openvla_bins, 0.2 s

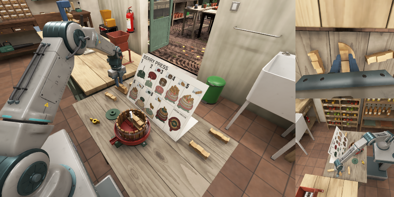R -196 -101 908, 0 74 67, 68 -49 54, 21. Base. Camera 582, 0 -74 -67

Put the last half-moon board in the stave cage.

128 118 115 128 137 136 0 128 128 128
